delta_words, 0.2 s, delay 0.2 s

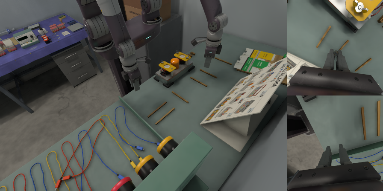R -112 518 515, 0 100 0, 53 0 -85, 27. L 290 526 645, 0 100 0, 40 0 92, 13. Base. Camera 618, -10 75 65, 99 13 0

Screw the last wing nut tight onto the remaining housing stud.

R right 0 tipaway 0 L left 78 up 28 near 6 ccw 45 close 13 B500500500
